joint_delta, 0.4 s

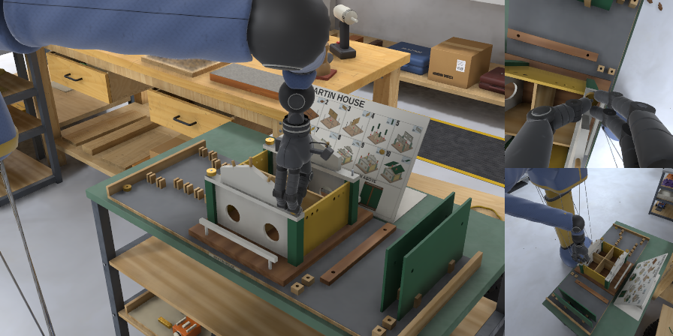R joints 93 64 -116 108 -68 -6 -63, 641 -472 200, -1 -1 -100, -96 -28 1, 0, tips 0 -7 172, 15 18 177, -15 12 177. Torso joints 886. Base. Camera -241 -1313 968, 58 65 -49, 73 -68 -3

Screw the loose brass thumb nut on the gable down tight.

R494500504496501496599500t500520489i500478491m500479490 T498 B500500500
